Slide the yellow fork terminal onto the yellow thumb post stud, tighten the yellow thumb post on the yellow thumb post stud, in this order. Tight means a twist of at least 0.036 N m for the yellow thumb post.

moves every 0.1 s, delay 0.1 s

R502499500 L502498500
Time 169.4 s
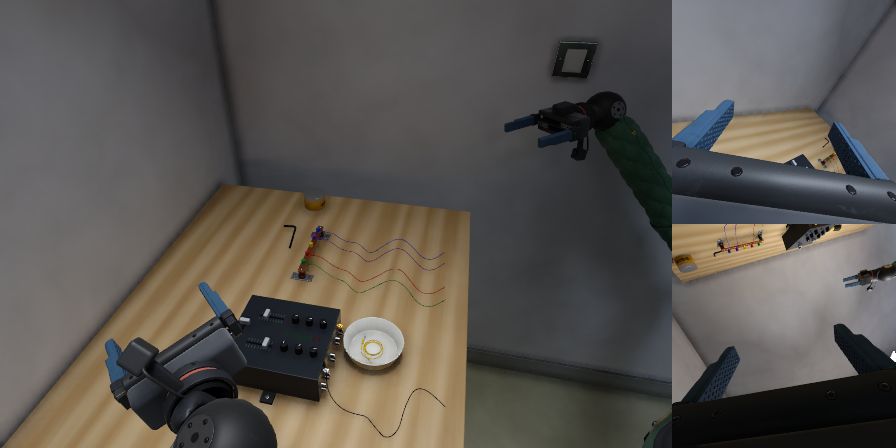C536 R601616490405511470528486405110e733701471 L442604348446511584581479555110e522601186

R502497500 L502497500
R501494500e498496500 L502493500e496496502
R501489500e498491500 L501488499e496491502
R502484499e498486500 L501484499e496486502
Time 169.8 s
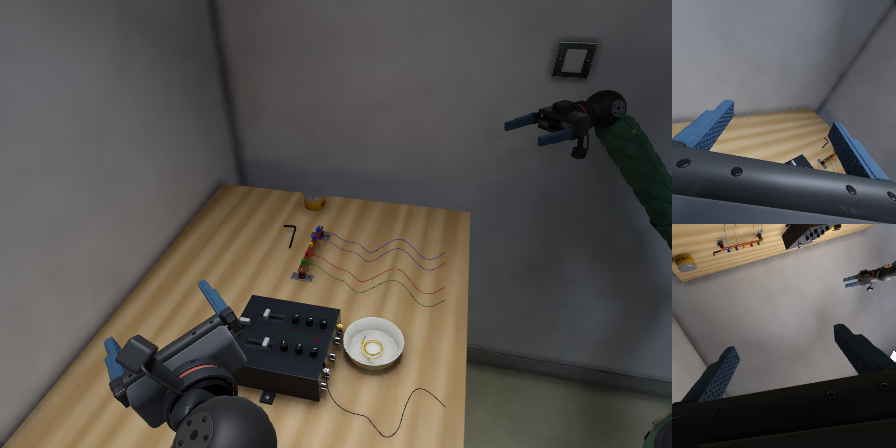C536 R601614490405511470528486405110e733699471 L442602348446511584581479555110e522599186

R502481499e498482500 L502480499e496483502
R502476500e498478501 L502475500e496478503
R502472500e497475503 L502471500e496474503
R502472500e497476503 L501472500e496474503
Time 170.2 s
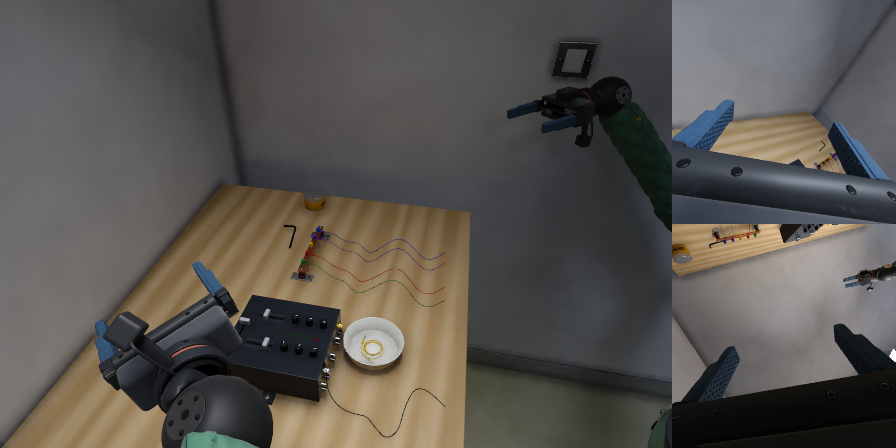C536 R601605490405511470528486405110e733690472 L443593348446511584581479555110e522590186

R501476500e498478501 L501475500e496478503
R501478500e498479500 L502477500e496479502
R501479499e498480500 L502478500e496480502
R502476499e498479501 L502476499e496479502
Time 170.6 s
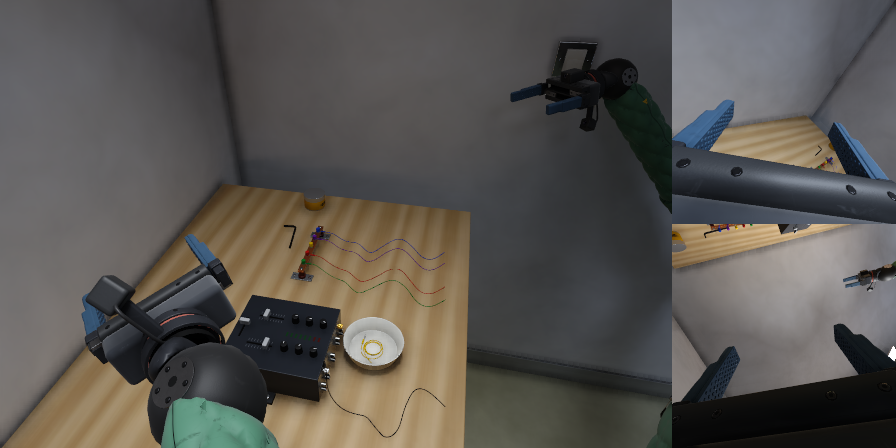C536 R601595490405511470528486405110e732681472 L442583348446511584581479555110e522580186

R502478500e498480500 L502477499e496481502
R502477500e498479500 L502476500e496479502
R502479500e498480500 L502478500e495480503
R502479500e498480500 L501478500e495481503
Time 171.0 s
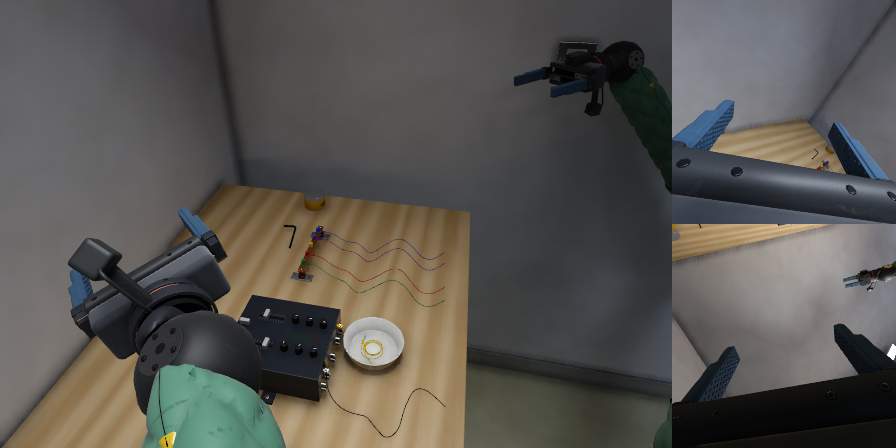C536 R601586490405511470528486405110e732672472 L443574348446511584581479555110e522571186

R501478500e498479501 L501477499e495480503
R501478499e498479500 L502478500e495480503
R502477499e498479500 L502477500e495479502
R502477500e498479500 L502476500e495479503
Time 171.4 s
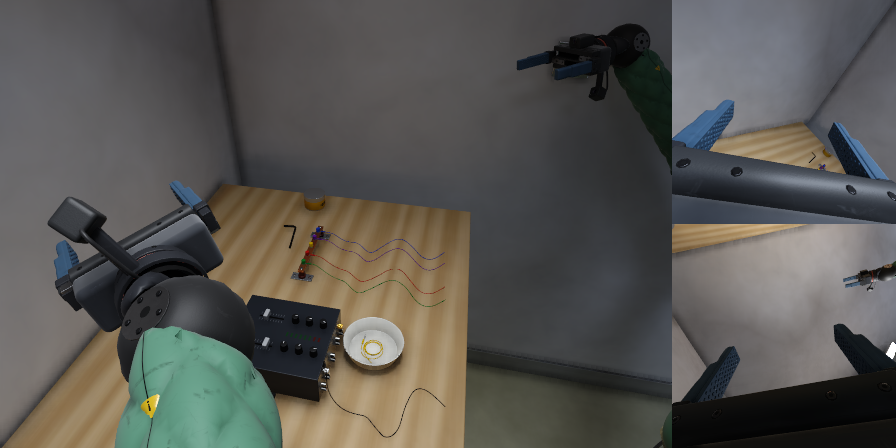C536 R601578490405511470528486405110e733663472 L442565348446511584581479555110e522562186

R502477500e498478501 L502476499e496479502
R502477500e498479501 L502477499e496479502
R502478500e498480500 L502478500e495480503
R502478500e498480500 L502477500e495480503
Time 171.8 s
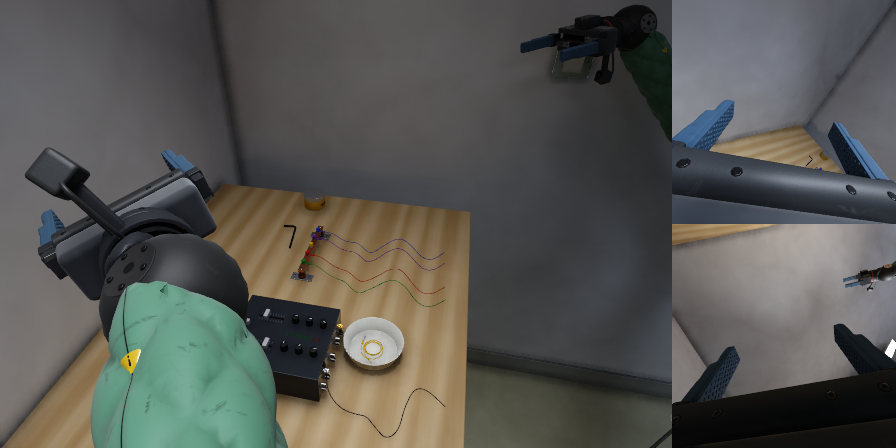C536 R601568490405511470528486405110e733654472 L442556348446511584581479555110e522553186

R502478499e498479500 L502476500e495480503
R502479499e498480500 L502478499e495481503
R502478500e498479500 L502477499e495480503
R502479500e498479500 L502478499e495481503
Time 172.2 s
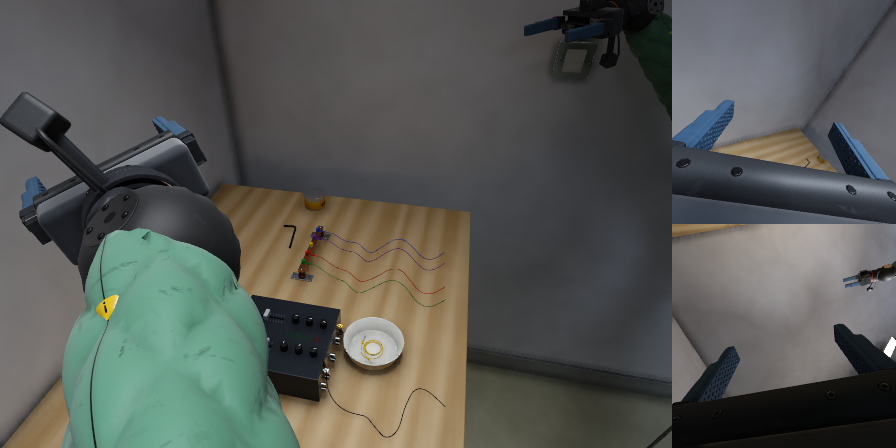C536 R601560490405511470528486405110e733645472 L442547348446511584581479555110e522544186

R502481500e498482498 L502481500e494484503
R502486500e498486498 L502486500e493488503
R501491500e498491499 L501490500e494493503
Le494498504
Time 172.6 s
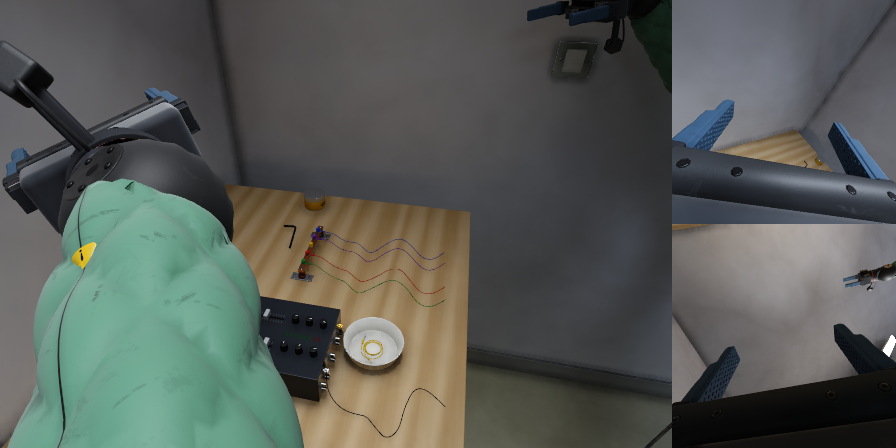C536 R601554490405511470528486405110e733639471 L442542348446511584581479555110e522539186

hold
hold
hold
L509509505497501500497
L515523512494503499493
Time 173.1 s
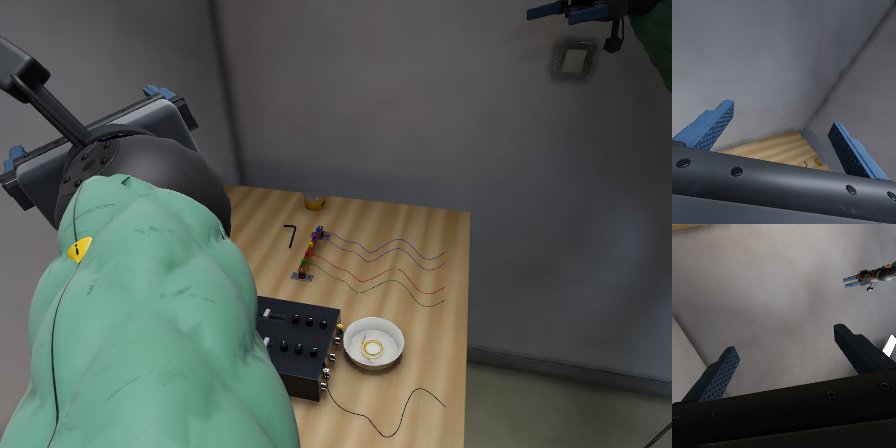C536 R601554490405511470528486405110e733639471 L442542348446512584581479555110e522538186

L521537520490504498500
L525545524487505497495e479484517
R502498500 L528551526486505496500
L528552525486505496495
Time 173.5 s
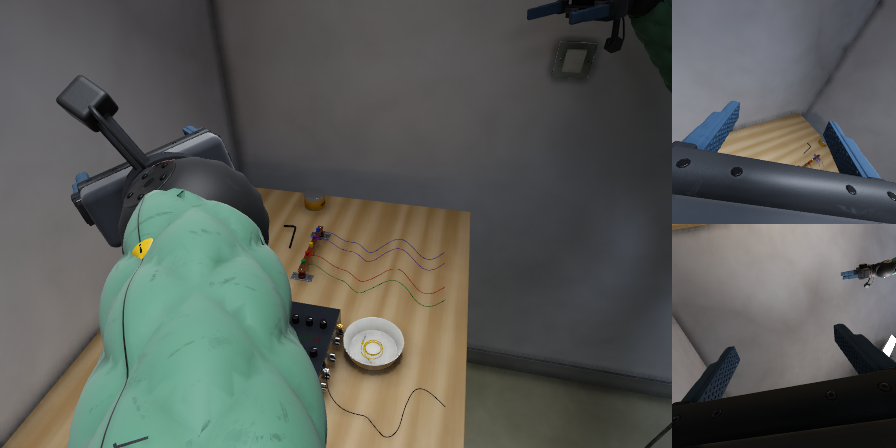C536 R601554490405511470528486405110e733639471 L451559357452526584584485553098e515533192

L528551524486505497500
L529551525486506497495e464500529
R502499499 L529551525486506496500e461510531
L528550524486505496495e459518533
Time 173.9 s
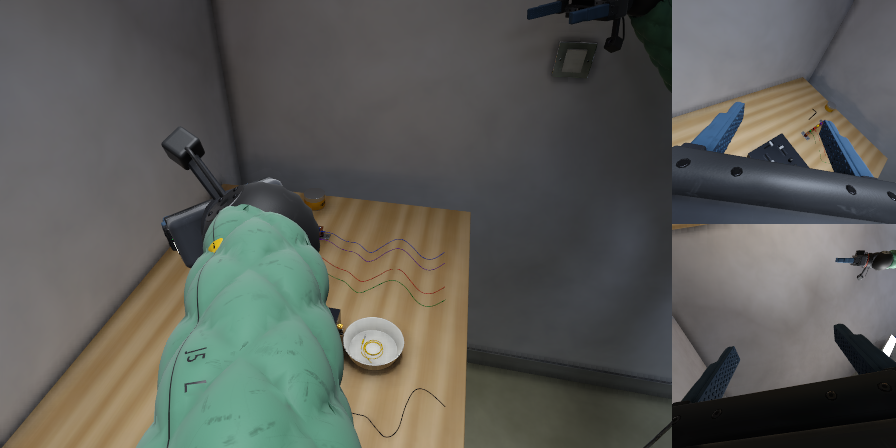C536 R601554490405511470528486405110e733638471 L463582367460545580587491548088e502532202

L529551524485505497500e457526536
L529551524486506497496e458534537
L529552524486506496500e459544538
L528549523486505496494
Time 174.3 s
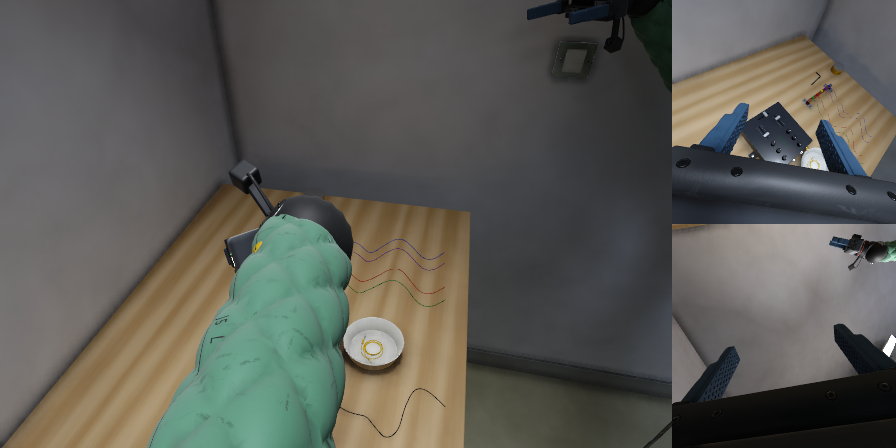C536 R601554490405511470528486405110e733638471 L474604378469562572591497542079e487544217

L529549524485506497500
L530549525483508497493
L530547524479512497500
L532547524475516496493e471571565
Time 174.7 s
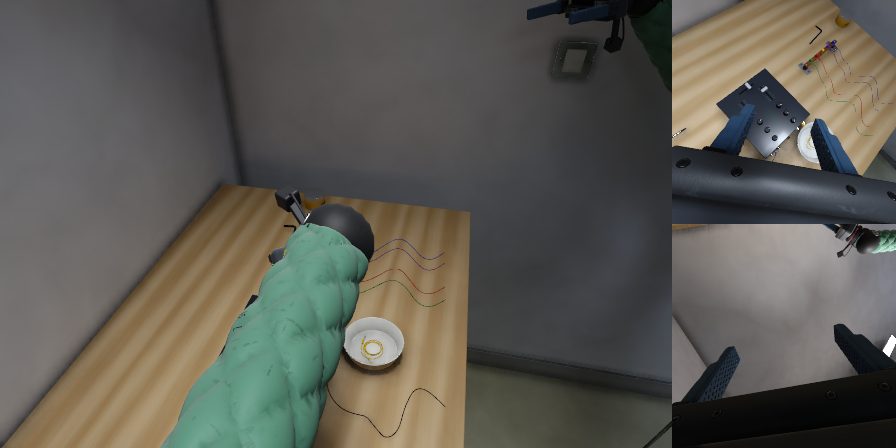C536 R601554490405511470528486405110e733639471 L486625388478578558594502533066e474569235

L532545523473518496500
L532544523472518497493
L532544523472518497500
L529542521474517497495
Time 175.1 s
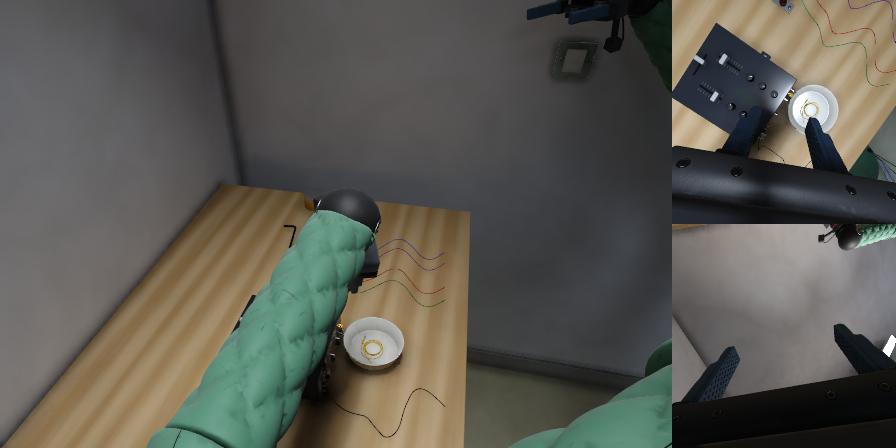C536 R601554490405511470528486405110e733638471 L499645397494596527600505506052e466595265

L525543517477515497500
L520544513482512498500
L513543507490507499500
L506540503496502500497
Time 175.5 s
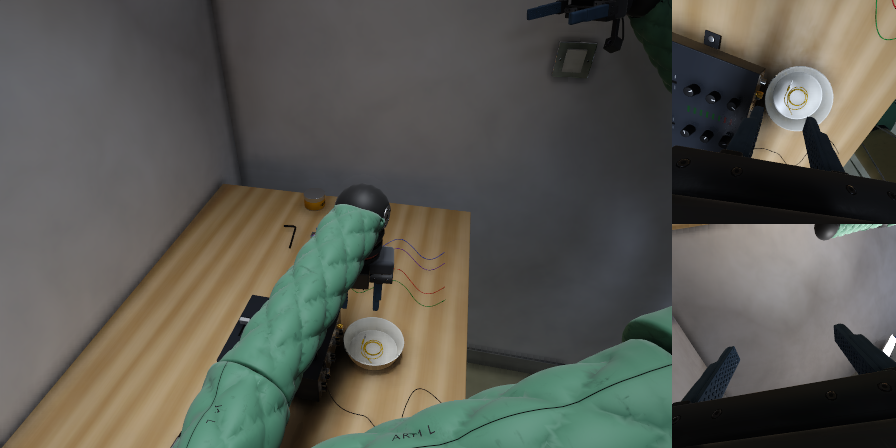C536 R601554490405511470528486405110e733638471 L508664404499600498599500485047e467609286

L501532500
L500524499
L500512499
hold
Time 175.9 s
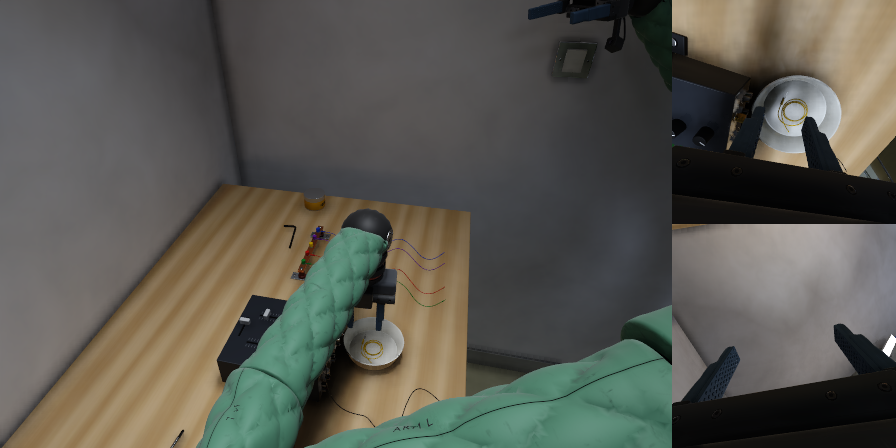C536 R602554490405511470528486405110e734638471 L509677404499600496599500484044e469613287

hold
hold
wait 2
L501498499
L501497498
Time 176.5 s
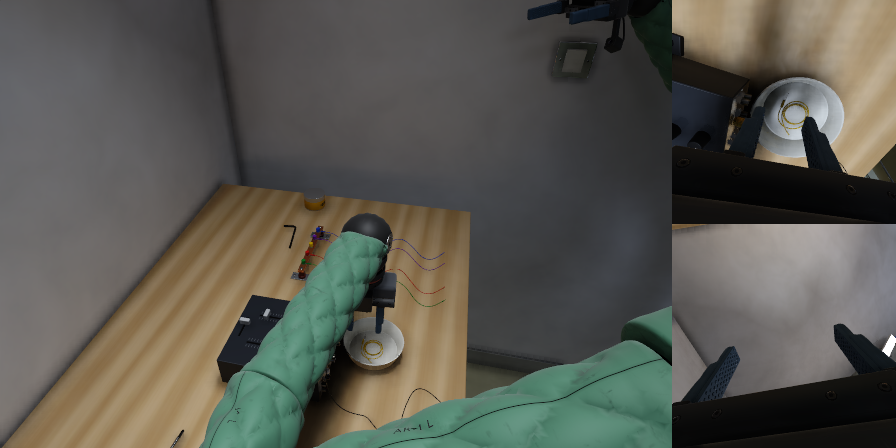C536 R601554490405511470528486405110e733638471 L509677405499600496599500484044e469613287

hold
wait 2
L501500500500500500470
L500502499500501500500
L500504499
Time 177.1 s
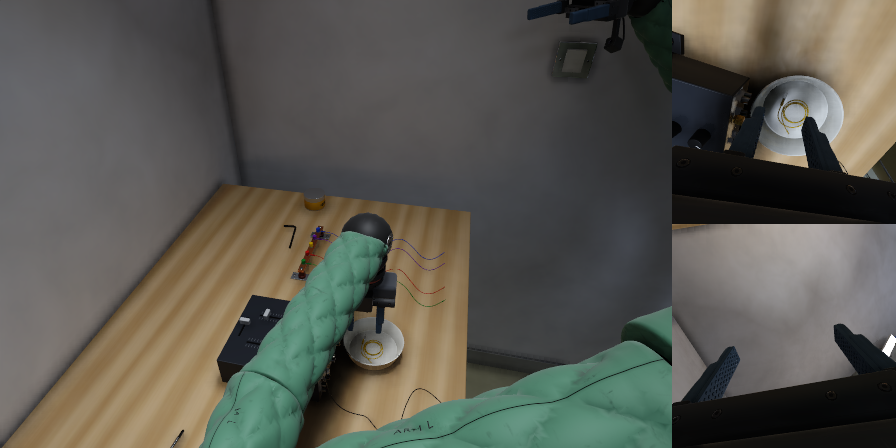C536 R601554490405511470528486405110e733638471 L509677404499600496599500484044e469613287

L499505498
L500505498
L500504498501501500500
L500504499
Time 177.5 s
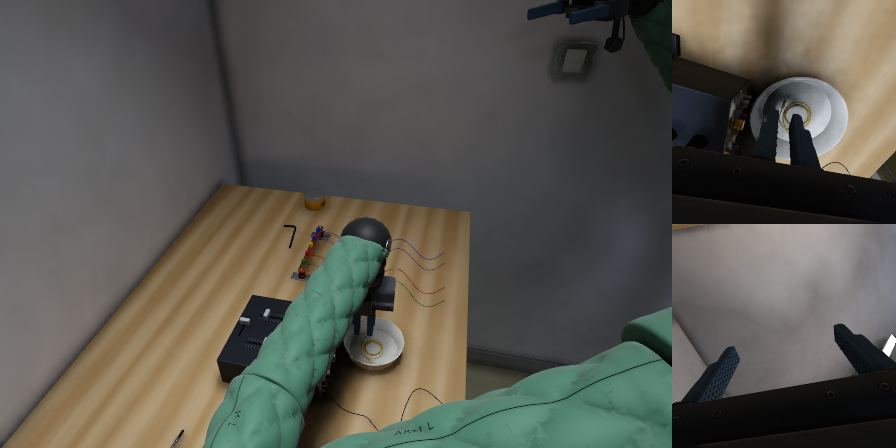C536 R601554490405511470528486405110e733638471 L508680404499600496599500484014e469614286

L499504498
L500505498500501500500
L500505499
L500505500
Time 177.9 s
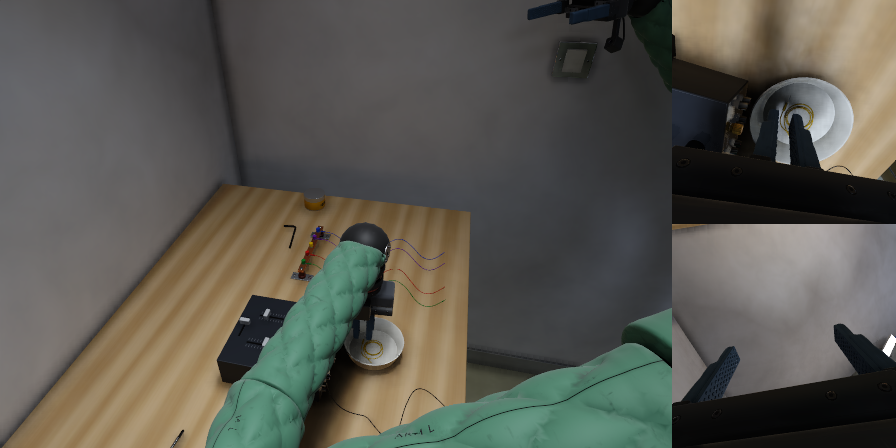C536 R601554490405511470528486405110e733638471 L508682404499600497598500482014e469614286

L500504500
L500504499
L500504499
L501505499
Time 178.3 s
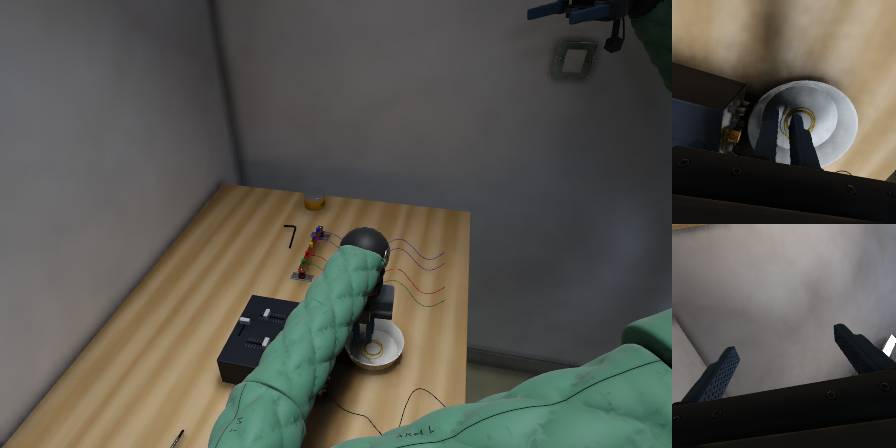C536 R601554490405511470528486405110e733638471 L508684404499600497598500482014e470615286

L501504499
L501503499
L500502500
hold
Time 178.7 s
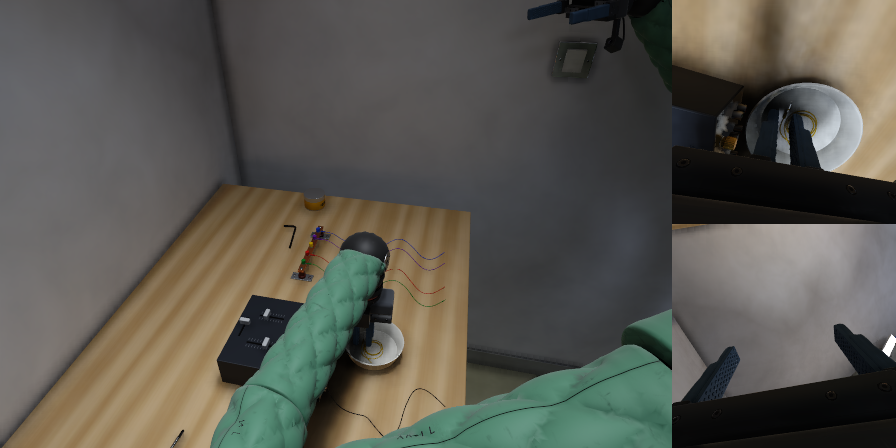C536 R601554490405511470528486405110e733638471 L508687404499600497598500482014e470616286

L501500499
L501501499
hold
L500501499
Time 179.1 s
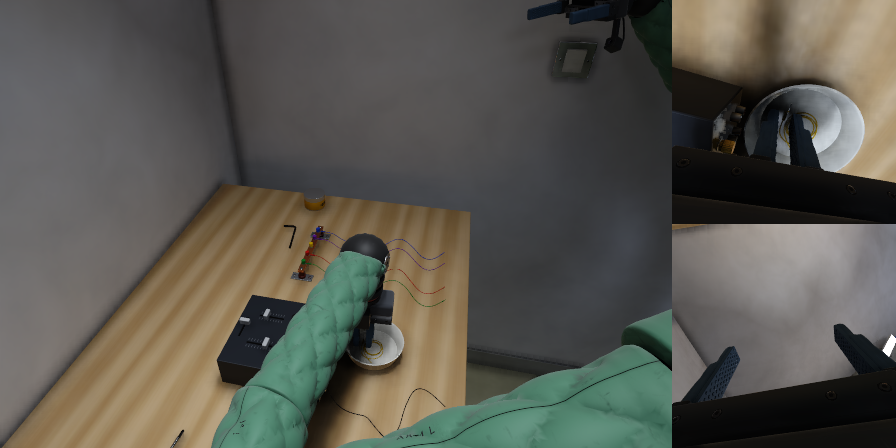C536 R601554490405511470528486405110e733638471 L508687404499600497598500482014e470616286

L500499499
hold
hold
hold
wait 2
